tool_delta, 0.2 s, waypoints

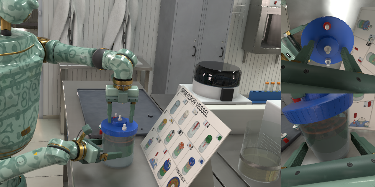R -65 578 1090, 71 23 67, 68 0 -73, 105. L -31 474 1122, 1 100 1, 99 -1 14, 66. Base. Camera 1522, 3 31 95, 100 -9 0

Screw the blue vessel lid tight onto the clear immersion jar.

R500500500 L500500506500500501500
